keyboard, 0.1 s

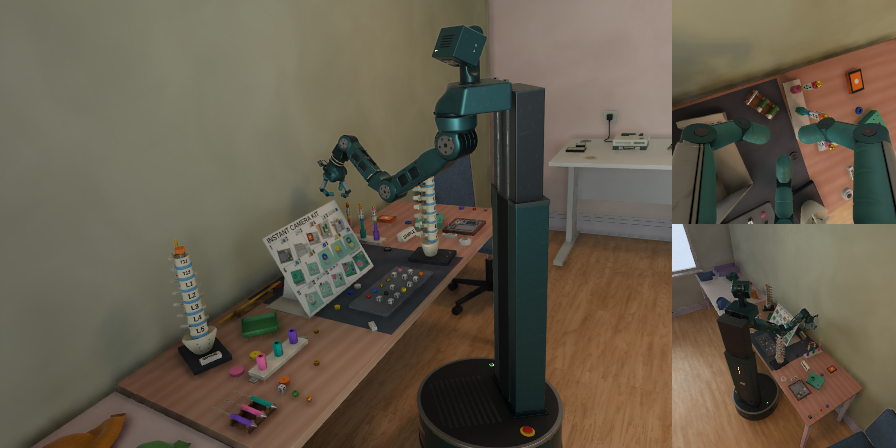R -59 594 2039, 3 93 36, 99 -9 14, 36, tips 0 -26 136, 23 13 135, -22 13 136. Base. Camera 841, -4 33 94, 99 12 0

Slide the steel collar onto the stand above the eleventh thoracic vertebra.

> a2 f15 s4 k2 e3 j1 thumb 0 -2 1 index 1 1 1 middle -1 1 1
